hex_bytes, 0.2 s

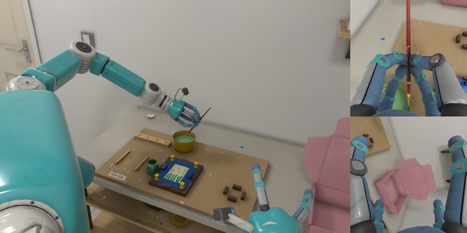R 177 409 417, 22 22 95, 91 -40 -12, 126, tips 0 -73 123, 72 0 123, 0 72 123, -72 0 123. L 92 587 1043, 86 50 -11, 24 -58 -78, 8, tips 0 10 122, 11 0 122, 0 -11 122, -11 0 122. Base. Camera 771, 0 48 88, 100 -1 0

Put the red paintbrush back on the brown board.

80080080080080080000080080080080080080080080080080080080078B85380D986895737FFF800800800800800800800800800800800800800800800
